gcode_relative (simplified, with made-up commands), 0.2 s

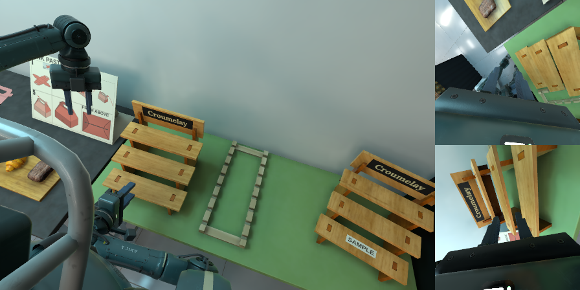R 388 50 167, 89 -16 -42, -42 8 -91, 34. L 518 204 365, -28 13 -95, 49 -83 -25, 34. Base. Camera 65 -201 859, 63 0 -78, 12 -99 9

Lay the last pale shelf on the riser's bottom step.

M2
